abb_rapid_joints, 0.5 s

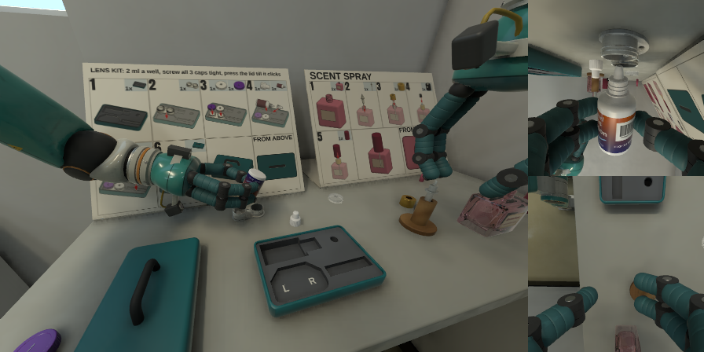R joints 102 100 -87 142 96 -75 60, 313 -289 131, -1 0 -100, 100 6 -1, 32, tips 0 -25 145, 12 24 147, -12 24 147. L joints 108 39 -129 85 -129 -48 120, 464 -63 66, -13 -95 -27, 99 -14 0, 26, tips 0 22 145, 12 -21 146, -12 -21 146. Torso joints 445. Base. Head -14 26. Camera 194 -23 216, 87 -22 -44, -25 -97 0
T_ROB_R: MoveAbsJ [102.3,99.8,-87.0,141.7,96.5,-75.0,59.9], vmax, fine, tool0;
T_ROB_R: g_MoveTo 32.0;
T_ROB_R: Set_thumb [0.0,-25.1,145.5];
T_ROB_R: Set_index [11.5,24.0,146.7];
T_ROB_R: Set_middle [-11.5,24.0,146.7];
T_ROB_L: MoveAbsJ [107.5,38.6,-129.0,85.4,-128.5,-47.8,120.3], vmax, fine, tool0;
T_ROB_L: g_MoveTo 25.7;
T_ROB_L: Set_thumb [0.0,21.7,145.0];
T_ROB_L: Set_index [11.5,-21.2,146.5];
T_ROB_L: Set_middle [-11.5,-21.0,146.3];
Set_torso [444.9];
Set_base [0.0,0.0,0.0];
Set_head [-14.2,25.8];

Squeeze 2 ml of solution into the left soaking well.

T_ROB_R: g_MoveTo 32.2;
T_ROB_R: Set_thumb [0.0,-25.9,145.5];
T_ROB_R: Set_index [11.5,24.1,146.7];
T_ROB_R: Set_middle [-11.5,23.7,146.5];
T_ROB_L: g_MoveTo 11.2;
T_ROB_L: Set_thumb [0.0,9.4,140.5];
T_ROB_L: Set_index [11.5,-11.8,144.0];
T_ROB_L: Set_middle [-11.5,-11.9,143.3];
Set_head [-14.3,25.7];
